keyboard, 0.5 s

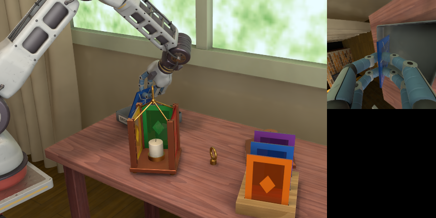R -80 533 1381, -46 73 50, 50 68 -54, 0, tips 18 -9 146, 18 7 146, -18 7 146, -18 -8 145. Base. Camera 658, -2 40 92, 100 4 0

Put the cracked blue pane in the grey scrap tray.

> d9 f30 s8 i4 j3 thumb 0 -1 1 middle 0 -1 -1
